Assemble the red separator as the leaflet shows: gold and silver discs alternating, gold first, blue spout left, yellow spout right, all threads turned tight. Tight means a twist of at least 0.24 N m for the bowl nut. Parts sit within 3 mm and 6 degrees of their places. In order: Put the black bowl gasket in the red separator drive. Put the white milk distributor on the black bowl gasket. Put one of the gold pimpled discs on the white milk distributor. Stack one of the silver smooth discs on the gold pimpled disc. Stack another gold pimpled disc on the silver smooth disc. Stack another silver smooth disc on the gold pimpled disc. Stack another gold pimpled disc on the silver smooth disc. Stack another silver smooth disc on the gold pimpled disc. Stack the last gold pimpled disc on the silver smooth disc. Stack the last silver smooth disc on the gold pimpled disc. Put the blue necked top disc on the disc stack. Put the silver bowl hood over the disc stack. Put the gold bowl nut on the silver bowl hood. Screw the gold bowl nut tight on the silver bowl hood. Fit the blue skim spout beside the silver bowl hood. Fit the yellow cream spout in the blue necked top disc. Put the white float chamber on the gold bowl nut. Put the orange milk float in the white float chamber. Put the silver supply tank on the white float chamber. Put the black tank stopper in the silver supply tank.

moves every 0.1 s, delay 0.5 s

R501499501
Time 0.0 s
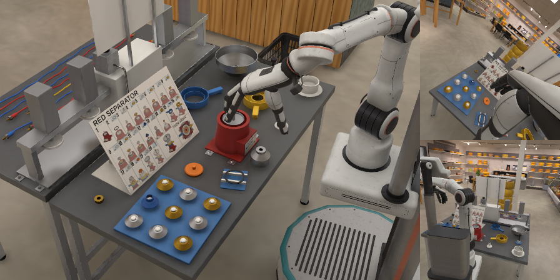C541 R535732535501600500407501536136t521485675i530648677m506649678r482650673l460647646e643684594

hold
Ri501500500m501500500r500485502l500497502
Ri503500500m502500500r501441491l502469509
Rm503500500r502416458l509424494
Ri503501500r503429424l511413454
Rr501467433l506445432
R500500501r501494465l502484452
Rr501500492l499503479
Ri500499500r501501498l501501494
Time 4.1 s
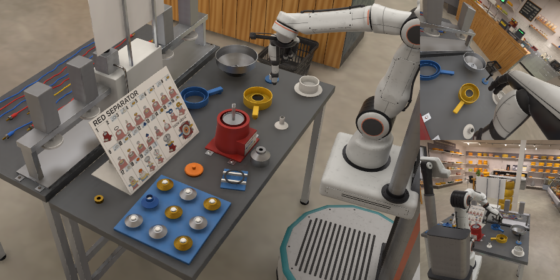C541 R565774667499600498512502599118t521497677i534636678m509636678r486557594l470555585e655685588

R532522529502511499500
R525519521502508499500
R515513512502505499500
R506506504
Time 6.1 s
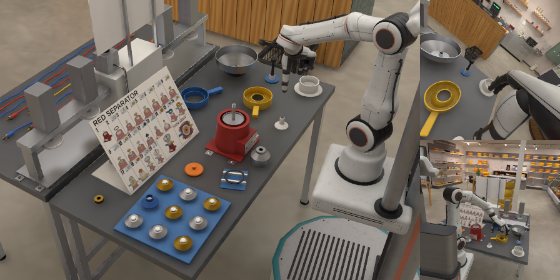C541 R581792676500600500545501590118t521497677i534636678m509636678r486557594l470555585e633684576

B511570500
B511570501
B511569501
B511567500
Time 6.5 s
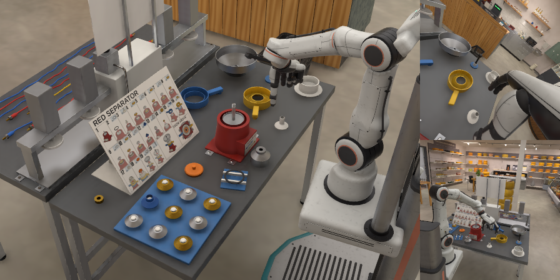C541 R567792653500600500544500590118t521497677i534636678m509636678r486557594l470555585e620684554

B510565500
B509562500
B509557500
B509553500
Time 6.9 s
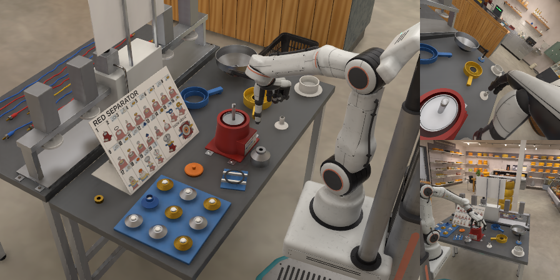C541 R551792626500600500544500590118t521497677i534636678m509636678r486557594l470555585e604684527

B508548500
B506541500
B505535500
B504528501
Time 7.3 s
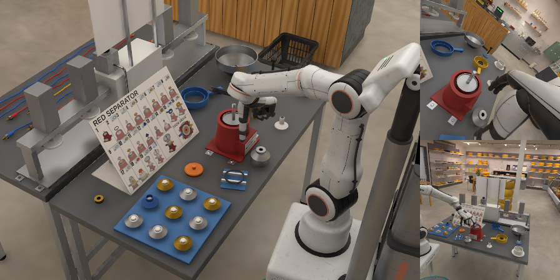C541 R537792601500600500544500590118t521497677i534636678m509636678r486557594l470555585e589684502

B503520501
B502513500
hold
hold
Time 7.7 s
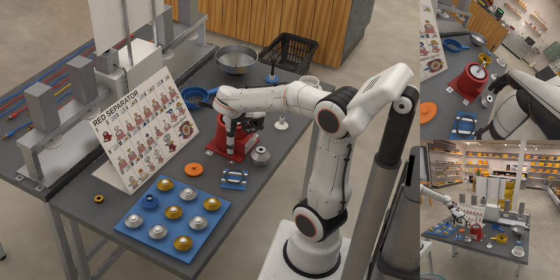C541 R526792583500600500544500590118t521497677i534636678m509636678r486557594l470555585e578684483

hold
R501502502
R501505503
R501512503
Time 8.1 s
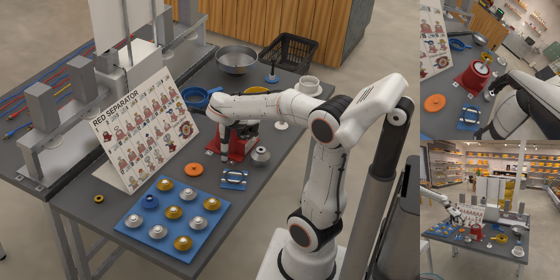C541 R522792576500600500544500590118t521497677i534636678m509636678r486557594l470555585e574684475

R500519501
R500523500
R500523500
R500523500
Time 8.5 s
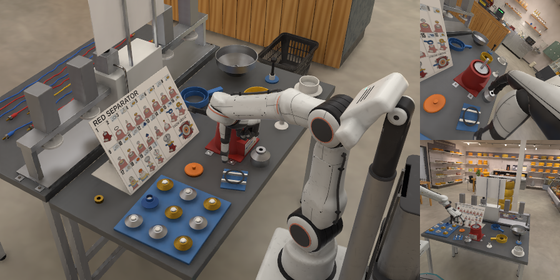C541 R523793577500600500544500590118t521497677i534636678m509636678r486557594l470555585e573684475

R500522500
R501522499
R500522499
R500521500
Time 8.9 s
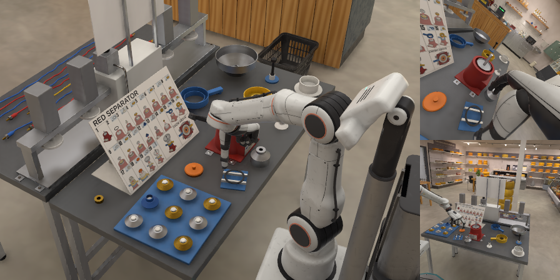C541 R523801578500600499544501590118t521497677i534636678m509636678r486557594l470555585e570684479

R500519500
R501511500
hold
R500499499
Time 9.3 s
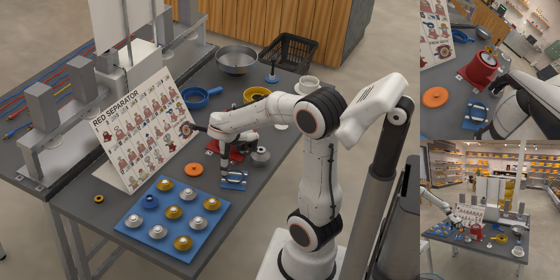C541 R523811578500600499545501590118t521497677i534636678m509636678r486557594l470555585e566685483

hold
hold
hold
hold
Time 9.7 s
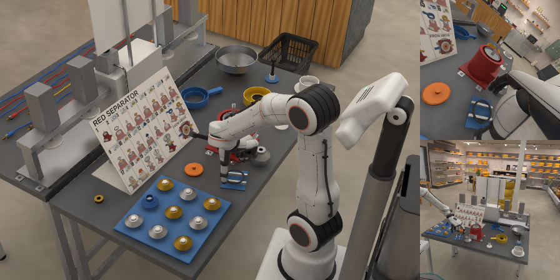C541 R523818578500600499545501590118t521497677i534636678m509636678r486557594l470555585e562686488

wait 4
R502510500
R504520500
R504524500
R502521500
R501512499
hold
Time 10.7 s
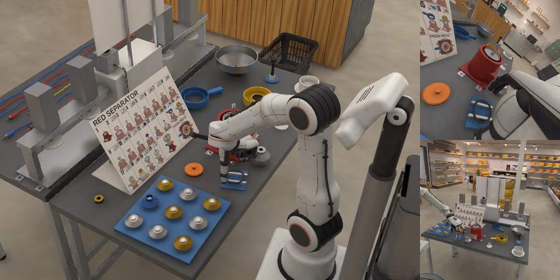C541 R523818578500600500545500590118t521497677i534636678m509636678r486557594l470555585e562686488

hold
hold
R500500500
R500502500
